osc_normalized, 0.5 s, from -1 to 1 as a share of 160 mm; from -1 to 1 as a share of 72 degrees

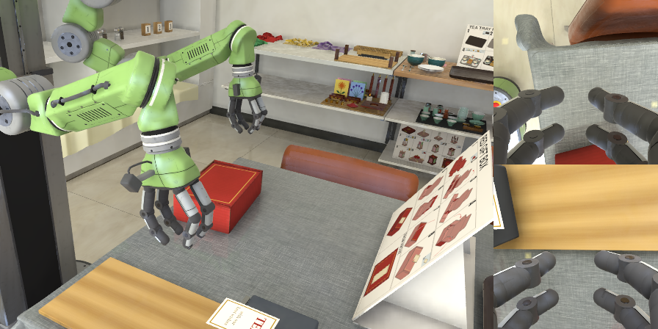R 615 -197 141, 24 -1 -97, -97 4 -24, 32, tips 19 -24 146, 18 24 146, -18 23 146, -18 -24 146. L 448 372 125, 17 2 -98, 98 -7 17, 19, tips 18 18 147, 18 -18 146, -18 -18 147, -18 17 146. Base. Camera 961 -690 551, -39 82 -42, 89 46 6

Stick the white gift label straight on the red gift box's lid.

[0.528, -0.339, -0.008, -0.002, -0.081, 0.032, 0.48, 0.000, 0.000, 0.000, 0.000, 0.000, 0.000, 0.000, 0.000, 0.000, 0.000, 0.000, 0.000, 0.000, -0.002, 0.001, 0.000, 0.000, 0.000, 0.69, 0.000, 0.000, 0.000, 0.000, 0.000, 0.000, 0.000, 0.000, 0.000, 0.000, 0.000, 0.000, 0.000, 0.000, 0.000]
